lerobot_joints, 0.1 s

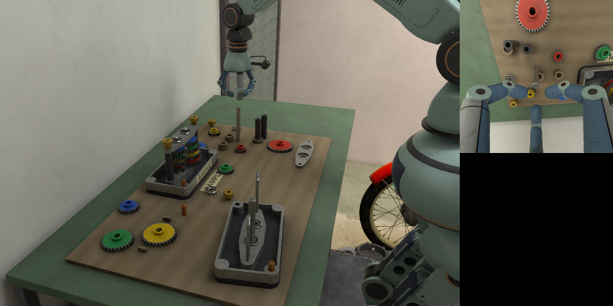R joints 17 46 76 3 53 -76, 572 -178 927, 0 1 -100, 55 84 1, 29, tips 0 -23 132, 19 11 132, -19 11 132. Torso joints 303. Base. Camera 168 985 1353, 31 -84 -45, -94 -35 -1
{"j1.pos": 17.3, "j2.pos": 45.8, "j3.pos": 75.5, "j4.pos": 2.9, "j5.pos": 53.4, "j6.pos": -75.6, "grip.pos": 20, "thumb_x.pos": 0.0, "thumb_y.pos": -22.7, "thumb_z.pos": 132.2, "index_x.pos": 19.4, "index_y.pos": 11.5, "index_z.pos": 132.3, "middle_x.pos": -19.3, "middle_y.pos": 10.9, "middle_z.pos": 132.1, "t1.pos": 303.2, "forward.pos": 0.0, "left.pos": 0.0, "turn_left.pos": 0.0}

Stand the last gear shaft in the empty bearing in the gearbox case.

{"j1.pos": 16.8, "j2.pos": 47.0, "j3.pos": 75.6, "j4.pos": 2.0, "j5.pos": 52.0, "j6.pos": -74.7, "grip.pos": 20, "thumb_x.pos": 0.0, "thumb_y.pos": -22.6, "thumb_z.pos": 132.2, "index_x.pos": 19.5, "index_y.pos": 11.6, "index_z.pos": 132.4, "middle_x.pos": -19.4, "middle_y.pos": 10.9, "middle_z.pos": 132.2, "t1.pos": 303.2, "forward.pos": 0.1, "left.pos": -0.1, "turn_left.pos": 0.0}
